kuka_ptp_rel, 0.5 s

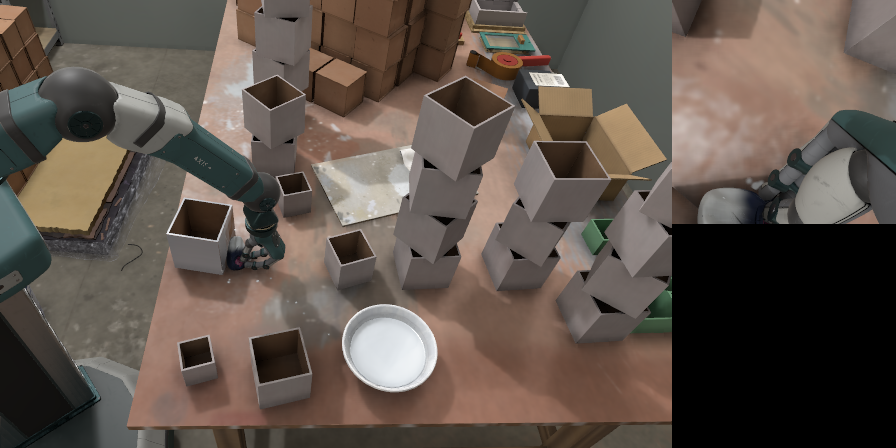R joints -76 68 74 39 33, 167 545 798, -44 -41 -79, 59 54 -61, 0, tips 11 35 124, 23 45 124, 5 49 126. Torso joints 711. Base. Camera 775 180 1709, -46 48 -74, 65 75 8

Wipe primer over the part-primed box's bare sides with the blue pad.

PTP_REL {A1 0.42, A2 -10.37, A3 4.12, A4 6.24, A5 -0.42}
